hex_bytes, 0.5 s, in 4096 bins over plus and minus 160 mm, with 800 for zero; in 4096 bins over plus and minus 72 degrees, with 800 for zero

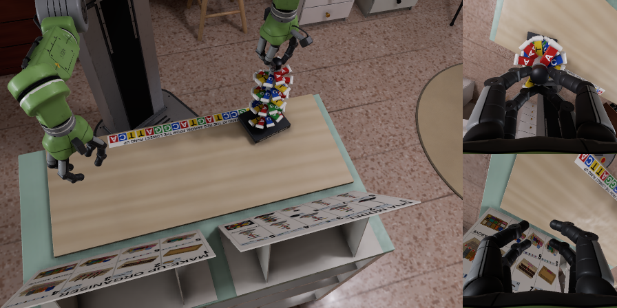R -282 801 421, 4 100 -3, 66 0 75, 33, tips 19 -24 146, 18 24 147, -18 24 147, -18 -24 146. L 154 773 728, 0 100 0, -73 0 -68, 21, tips 18 17 146, 18 -19 145, -18 -7 146, -18 3 146. Base. Camera 1063, 5 87 50, 100 -6 0

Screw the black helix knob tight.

800800800800800800BD88008008008008008008008008008008008007F8801803800800800CB38008FC8637E66A98818006A38B980095B8C7800800800
